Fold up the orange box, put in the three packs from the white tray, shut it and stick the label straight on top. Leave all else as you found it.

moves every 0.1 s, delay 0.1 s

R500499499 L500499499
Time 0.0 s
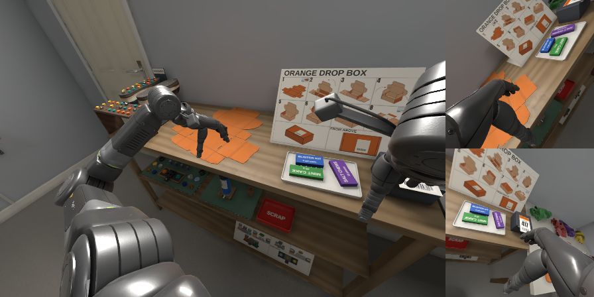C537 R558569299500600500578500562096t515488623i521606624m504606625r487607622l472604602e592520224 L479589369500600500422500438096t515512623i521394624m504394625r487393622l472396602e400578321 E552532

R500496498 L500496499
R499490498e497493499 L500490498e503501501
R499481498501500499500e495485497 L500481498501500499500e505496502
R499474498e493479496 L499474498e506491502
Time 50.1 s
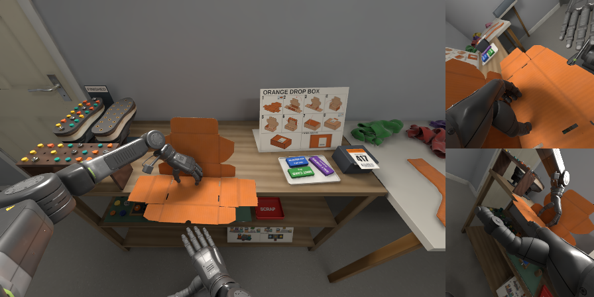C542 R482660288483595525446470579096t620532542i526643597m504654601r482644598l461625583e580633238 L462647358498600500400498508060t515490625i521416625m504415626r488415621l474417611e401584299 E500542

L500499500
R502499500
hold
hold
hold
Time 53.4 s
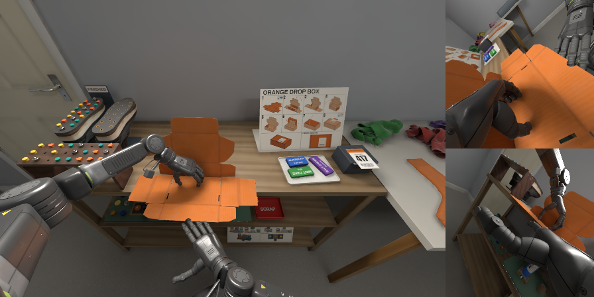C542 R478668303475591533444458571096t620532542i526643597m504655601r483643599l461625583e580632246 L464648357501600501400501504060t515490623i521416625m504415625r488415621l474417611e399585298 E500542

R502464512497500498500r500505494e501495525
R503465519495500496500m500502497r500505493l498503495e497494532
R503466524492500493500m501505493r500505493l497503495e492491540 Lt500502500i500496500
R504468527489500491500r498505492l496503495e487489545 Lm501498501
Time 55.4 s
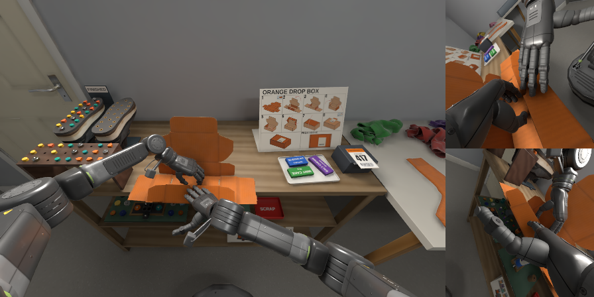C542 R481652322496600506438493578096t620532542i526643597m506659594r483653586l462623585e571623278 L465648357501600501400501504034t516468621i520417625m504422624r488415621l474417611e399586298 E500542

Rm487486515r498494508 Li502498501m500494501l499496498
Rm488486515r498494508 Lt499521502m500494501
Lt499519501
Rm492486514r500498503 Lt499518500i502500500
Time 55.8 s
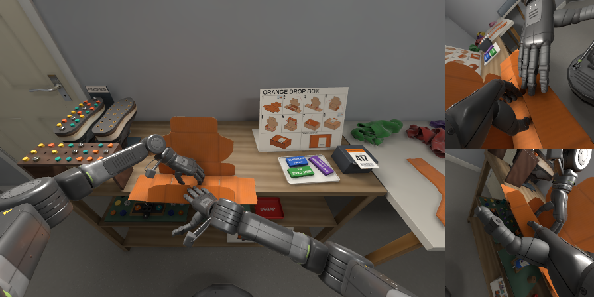C542 R480651323496600506437493577096t620532542i526643597m502657598r480649592l462623585e571623279 L465648357500600501400500503051t516482624i520415625m504417625r488416621l474417611e400585298 E500542

Rm495486514r502501499 Lt499517499m500496500
Rm497486514r503503496 Lt499511499
Rm499486514r505502497 Lt500502500m500497501
Rm500486515r505500499 Lt500494500i502502501
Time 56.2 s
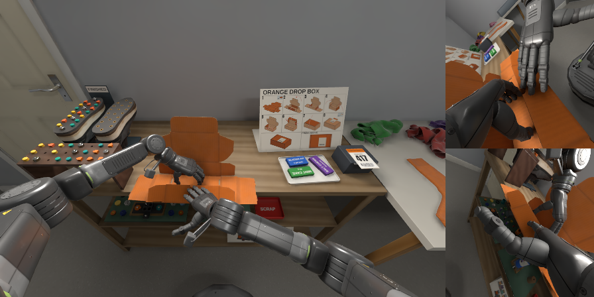C542 R480651323496600506437493577096t620532542i526643597m503657597r481651589l462623585e571623278 L464648357501600501400501503070t515500624i521414625m504415624r488416621l474416611e400585298 E500542

Rm500487515r504497504 Lt500492500
Rr501491511 Lt500491500i502503501
Rm498487515r498488514 Lt500493501
Rm496487515r494487514 Lt500493501i502504501m499498502
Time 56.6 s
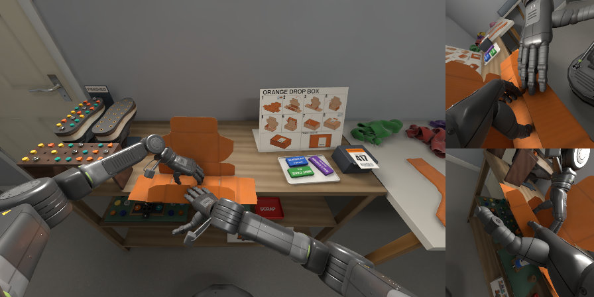C542 R481651323496600506438493578096t620532542i526643597m506657597r486649591l462623585e571623278 L464648357501600501400501503065t515494624i521414625m504415625r488416621l474416611e399585298 E500542

Rm495487514r491488513 Li501504501
Rm494489512r489489511 Lt501493500
Rm494492509r489490510 Li500504500
Rm496493508r490490510
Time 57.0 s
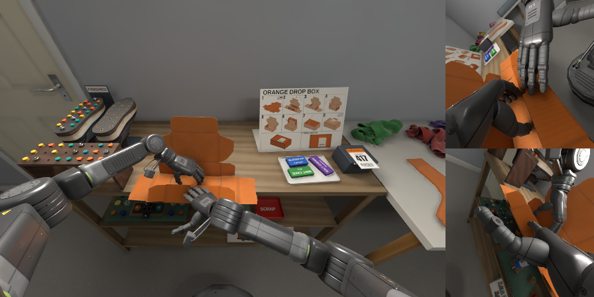C542 R480651323496600507437492577096t620532542i526643597m502656600r481647594l462623585e571623279 L464648357501600501400501504061t515491624i522415626m504415625r488416621l474416611e400585298 E500542

Rm500495506r493491510
Rm503497504r496490511
Rm506499502r498487514 Li500504500m500498501l499497499
Rm508499501r500488513 Li500504500l500502500
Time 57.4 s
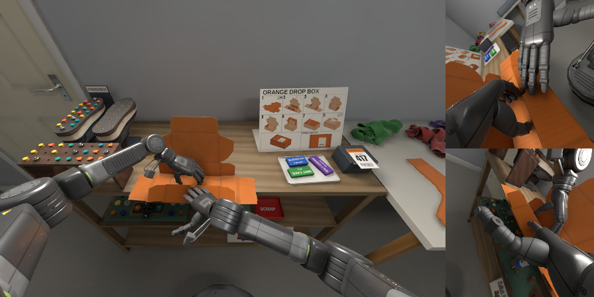C542 R480651323497600507436493577096t620532542i526643597m502657597r481648593l462623585e571623279 L464648357501600501400501504060t515490624i522415626m504416625r488416621l474416611e399585298 E500542

Rm508501498r499488513 Li500504500l499497499
Rm507503495
Rm504505492r495487514 Lt501498501
Rm497505493r493487514 Li499504500m501497501
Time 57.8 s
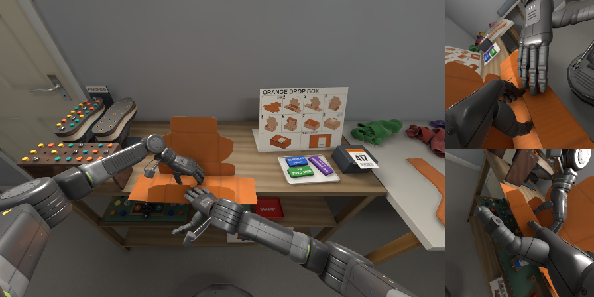C542 R481651323497600506437493578096t620532542i526643597m511658596r484649593l462623585e571623279 L464648357501600501400501504059t515489624i522416626m504416625r488416621l474417611e399585298 E500542

Rm494499501r491486514
Rm495494508r489486514
Rm498493510r489486514 Lt501499500
Rm499493509r489486514
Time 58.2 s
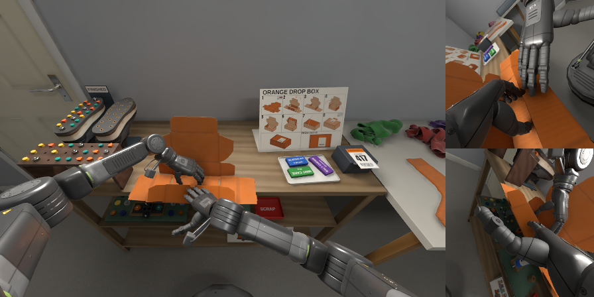C542 R480651323497600506437493577096t620532542i526643597m505658596r482649592l462623585e571623279 L464648357500600501400500504059t515489625i521416625m504415625r488416621l474417611e400585298 E500542

Rm498490512 Lt501499499
Rm498487514r492486514
Rm499486514r494486514 Lt502500499
Rm500486514r496486514 Lt502500500
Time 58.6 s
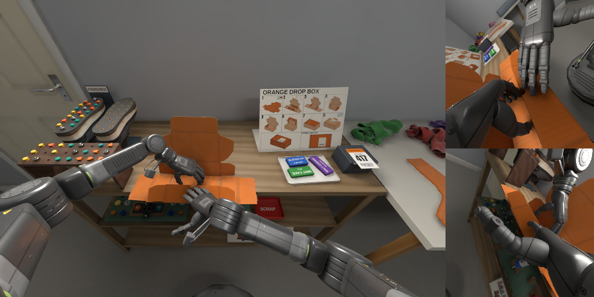C542 R480651323497600507436493577096t620532542i526643597m504655600r480647594l462623585e571623279 L465648357501600501400501504060t515490624i521416625m504415625r488416621l474417611e400585298 E500542

Rm500486514r498486513
Rm500487513r500487513
Rr501486513 Lm500499501
Rm499487512r501488512
Rm497488512 Lt502500501i499504500
Rm495488511
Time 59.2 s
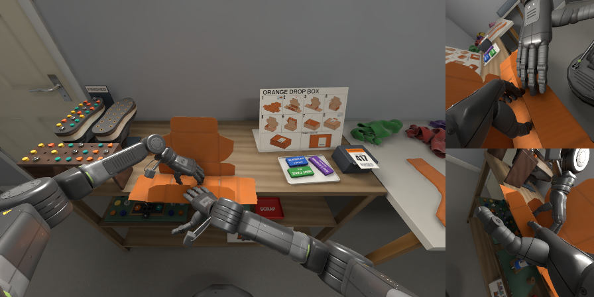C542 R480650323496600507437492577096t620532542i526643597m506653602r483645597l462623585e571623279 L465648357501600501400501504060t515490624i521416625m504415625r488416621l474417611e400585298 E500542

Rm493489511r498488512
Rm492490510r497488512 Lt502501500
Rm490490509r496488512
Rm489491508r497487513
Rm489492507
Rm491491508r499487513 Li500503500
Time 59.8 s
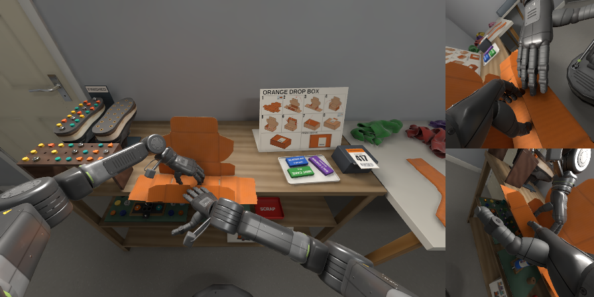C542 R480651323496600507436492577096t620532542i526643597m503654601r481646596l462623585e571623279 L465648357500600501400500504060t515490624i521416625m504416625r488416621l474417611e400585298 E500542

Rr500488512
Rm494490510r502488512
R507513501m495489511r503489512
R507507499m496489512r504489512
R506500497m496488512r504489511 Lm500498502
R505492494m496488511r502493507 Lt502501501
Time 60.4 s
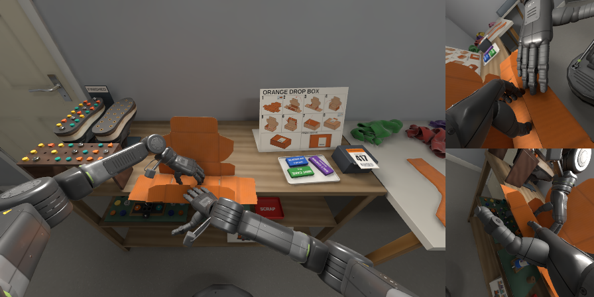C542 R481650322497600506437494577096t620532542i526643597m504653603r484644599l462623585e571623279 L465648357500600501400500504060t515490624i521416625m504416625r488416621l474417611e400585298 E500542

R504488491495503498500m498494506r498499500 Li499502500
R502492486501503502500m500499500r496505494
R500501480506502506500m502508491r497505494 Lt501502500
R498510477510501508500m503509490r496508491
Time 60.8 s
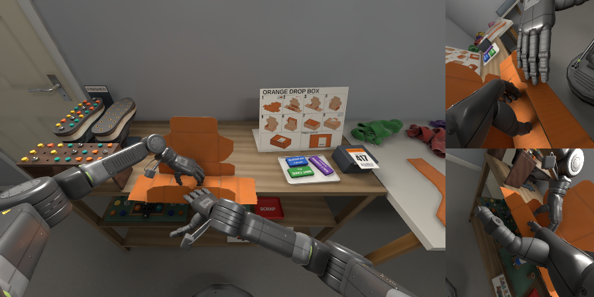C542 R481646317496600506439493579096t620532542i526643597m502646609r484642600l462623585e571623278 L465648356500600501400500504059t516490625i521417625m505416625r488416621l474416611e399585298 E500542

R498514478511500509500m502506494r496506494
R498517480510500509500m500501499 Li501500500m499498501
R498518483509500508500r500499501e514507470
R498518487507500506500r502497504 Lt501502499i500499500
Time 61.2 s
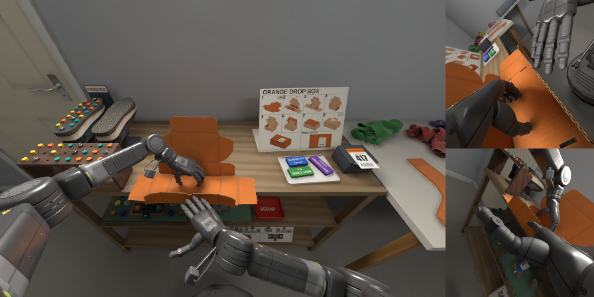C542 R480651309484597520441474577096t620532542i526643597m504654601r479648593l462623585e577628266 L465648357500600501400500504059t515490625i521417625m505416625r488416621l474416611e399585298 E500542

R498516490506500504500r503497503 Lm498498502
R499511494r502498502 Li501499501
R499504498501500501500
R500501501 Li501499501m499498502
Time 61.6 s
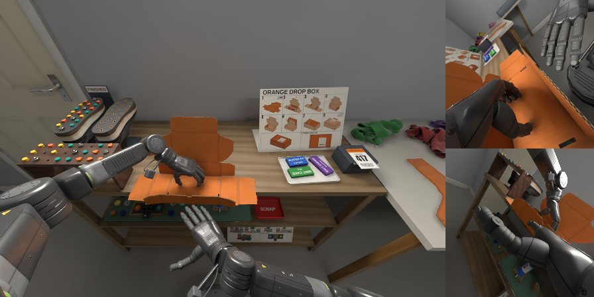C542 R479656306480594527442466574096t620532542i526643597m504653602r482645597l462623585e580630257 L465648357501600501400501504061t516492624i520417625m504415625r488416621l474416611e399585298 E500542

Lt499499501
Li502498500
hold
Lt498499500
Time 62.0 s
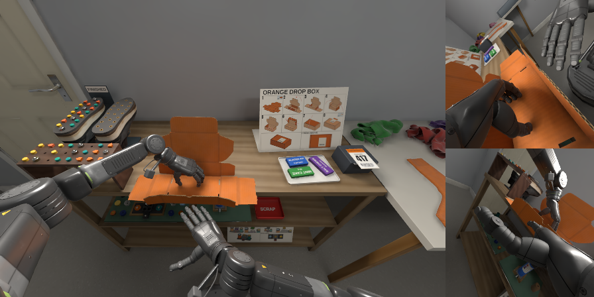C542 R479656306479594527442466574096t620532542i526643597m504653602r482645597l462623585e580630257 L464648357501600501400501504061t516492625i521416626m504415625r488416621l474416611e399585298 E500542

R500501501
Lt498498500
Lm499499501
Li500499500
Ll500501500
Lt497498500l499497499
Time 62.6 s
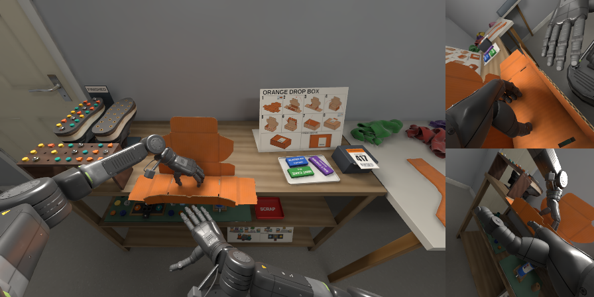C542 R479656305479594527442466574096t620532542i526643597m504653602r482645597l462623585e580630257 L464648357501600501400500504062t516491625i521415625m504415625r488416621l474416611e399585298 E500542

R508495500t492485530i496465525m500453524r505457524l508483516 Lm499500502
R521485497t471474556i495444529m500442524r505451524l510473521
R536478498499502501500t443474566i496451520m500452513r504460515l508476517
R546474503497504501500t418487551i498473505m500481501r501483503e540481500 Lm499501502
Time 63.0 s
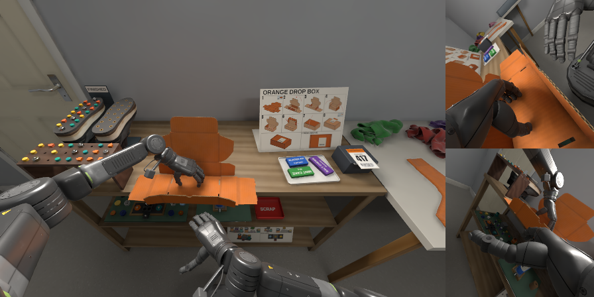C542 R484653304479594527442466574076t603511586i522601624m504604625r487602620l470603603e583629257 L464648356501600501400500504062t516491625i521415625m504415625r488416621l474417611e399585298 E500542

R551477513493508502500t423502526i499493500m500491500r500488501l501495503e541477504 Lt497497500
R551481524489511503500i500495500m500490500r500488500l501493503e538475508
R550485531487514504500m500489500r500496500l501492503e534475508
R550485534487515504500m500495500r500496500l501491502e532473509 Li500499500
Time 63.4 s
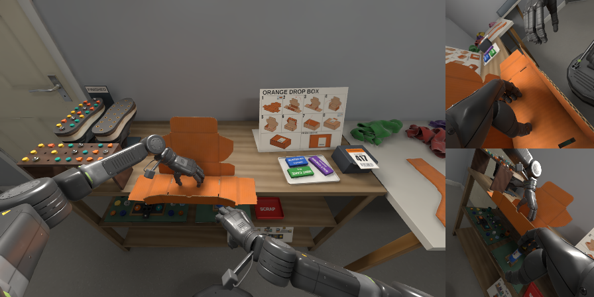C542 R503644310479596519453473584063t517508624i521584625m504588625r488585622l472592608e598621257 L464648357501600501400501504061t515492625i521416625m503415625r488416621l474417611e399585298 E500542

R547487536487515505500i500498500m500500501
R542489541487515506500t500509500i499495500m500499500 Lm500500502
R531494548489515507500t500502500i500500501m500498500
R519498556490515508500t501507500i500497500m500497499 Lt498497499m500500501
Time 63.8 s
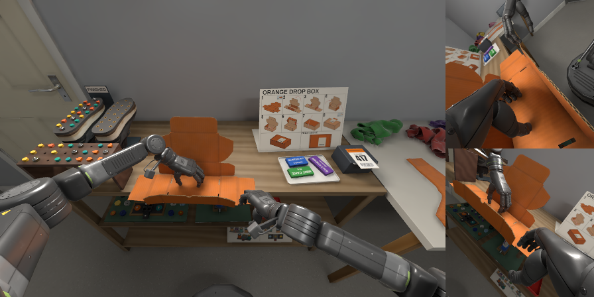C542 R521640324474596507473485595054t515513624i521580625m504584625r488583622l472584610e609610261 L464648357501600501400500504060t514491625i521416625m504416625r488416621l474417611e399585298 E500542

R510500561491515510500t500498500i500502500m500499500
R507501563492515510500
R504502561493514509500e479501529 Lt500498500
R498502559494511507500
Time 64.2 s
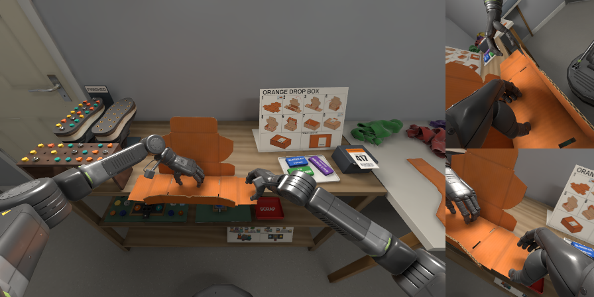C542 R525639346463593502494495600055t515513624i521582625m504583625r488583622l472584610e605610269 L464648356501600501400501504059t514490624i521416625m504415625r488416621l474417611e399585297 E500542

R491501560496507505500
R483502559
R476504546 Lt501499501i499498500
R470507527
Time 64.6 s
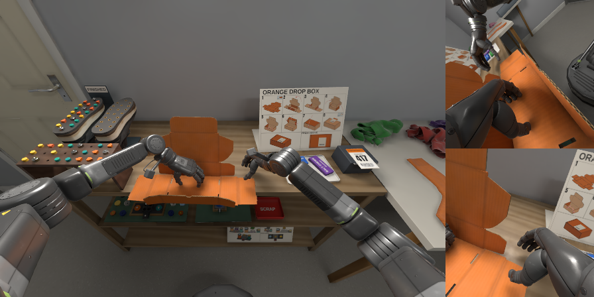C542 R521640369457590500502501600055t515512624i521582625m504583625r488583622l472584610e593609283 L464648356501600501400501504059t514490624i521416625m504415625r488416621l474417611e399585297 E500542

R470510507
R474510494
R483507490 Lt501500500m500501502
R492503494
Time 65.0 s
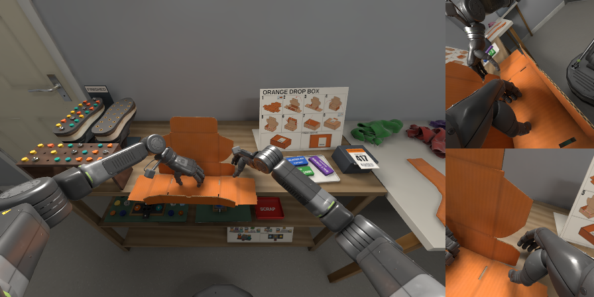C542 R510643371458591501502500600055t515512624i521582625m504583625r488583622l472584610e583611288 L464648356500600501400500504059t514489625i521416625m504415625r488416621l474417611e399585298 E500542

hold
Lt502500500
Lt502500500
Lm499500502
Lt502500500
hold
R500500500
Lt502501501
Li500499501
Lm499499502
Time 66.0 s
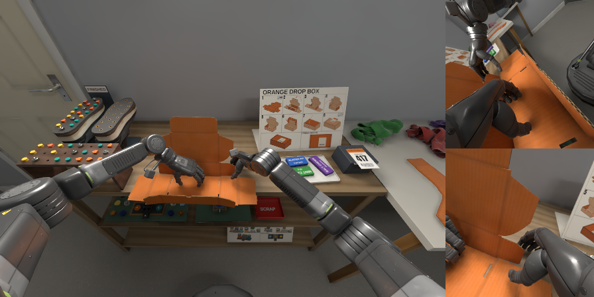C542 R509644370458591501502500600055t515512624i521582625m504583625r488583622l472584610e582612288 L465648356501600501400501505060t515490624i521415625m504416625r488416621l474416611e399585297 E500542

Lt502501500
R499500499
R501501490 Li501500500
R502502479 Lm498499501
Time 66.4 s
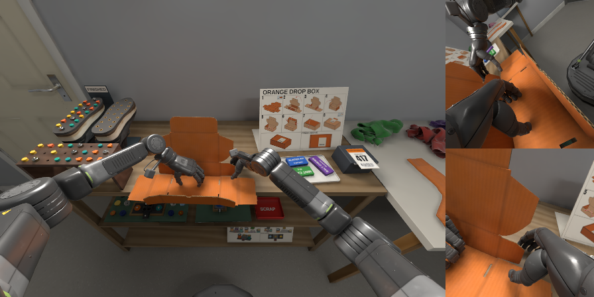C542 R509644370458591501502500600055t515512624i521582625m504583625r488583622l472584610e582612288 L465648356501600501400501505060t515490625i521415626m504416626r488416621l473416611e399585298 E500542

R501502470500501500500 Li501500499
R496500466e512508483 Lt502502500m498498501
R488501467
R480501470 Li500501500
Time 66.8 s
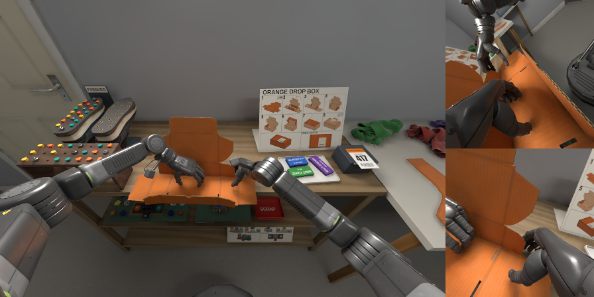C542 R509644360458591502503500600056t515512624i521583625m504583625r488583622l472584610e586615282 L464648356500600501400500504060t515491624i521415625m504416625r488416621l473416611e399585298 E500542

R471501477i500498500
R466500485 Lm499497502
R465500495i501498500
R470500504 Lt503501500l500501500
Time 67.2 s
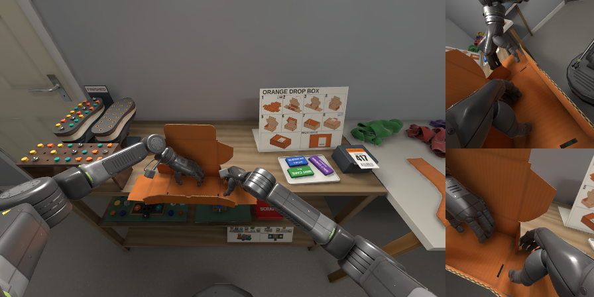C542 R499644350458591502503500600056t515512624i521583625m504583625r488583622l472584610e582619279 L464648356500600501400500504060t515491624i521415625m503417625r488416621l473416611e399585298 E500542

R478499509i501498500 Ll499497499
R486500508 Li500501501m500496502
R503500501
R519500494
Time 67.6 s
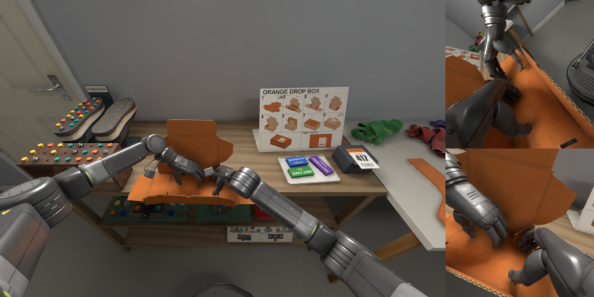C542 R490644351458591501503500600055t515512624i521581625m504583625r488583622l472584610e574619282 L465648356500600501400500504060t515491624i521415625m504417625r488416621l474417611e399585298 E500542

R533500494i500501500e531496489 Lm500495502
R539500496 Lt501500500
R542499497i500502500
R540500492
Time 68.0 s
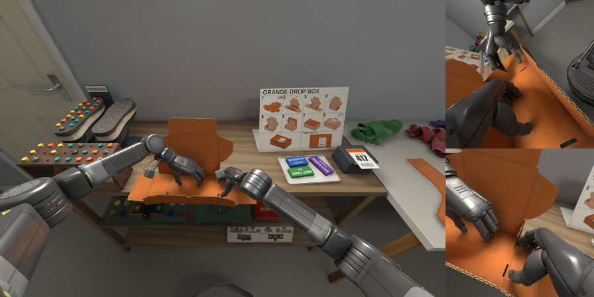C542 R501644350458591502503500600055t515512624i521581625m504583625r488583622l472584610e583618279 L464648357501600501400501504060t516491624i521415626m504416625r488416621l473417611e399585297 E500542

R534500484 Lt501500501
R525500477 Lt500500501
R513500472 Lm500494502
R503500472
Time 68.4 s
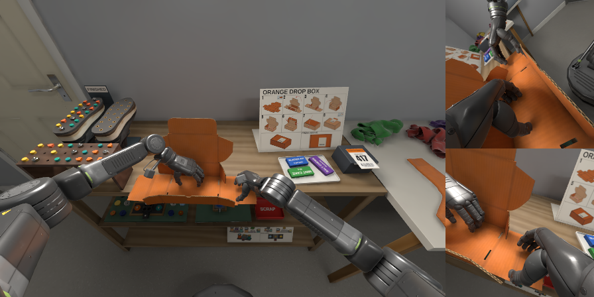C542 R514644344458591502503500600056t515512624i521582625m504583625r488583622l472584610e596616271 L464648357501600501400501504060t516491625i521415626m504416625r488416621l473417611e399585298 E500542

R497500476 Li499501500
R495501482
R488501494e494503502
R481501506 Li499502500
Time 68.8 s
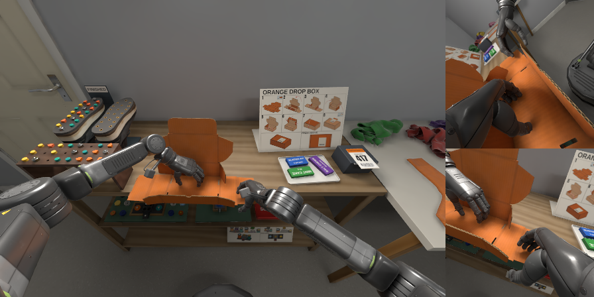C542 R515644334458591502503500600056t515512624i521582625m504583625r488583622l472584610e599618265 L464648357500600501400500504060t516491625i521415626m504416625r488416621l473417611e399585298 E500542

R482500520 Lt499500499m500493501
R489500528
R494500535 Li499502499
R495499536
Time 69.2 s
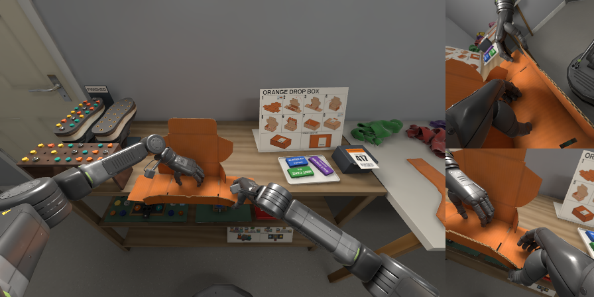C542 R509644339458591501503500600056t515512624i521582625m504583625r488583622l472584610e593619271 L464648357501600501400501504060t515491624i521415625m503416625r488416621l473417611e399585298 E500542

R488500533 Lm501493502
R478501525
R469502513
R464503503t502502500e472504511 Li500502501
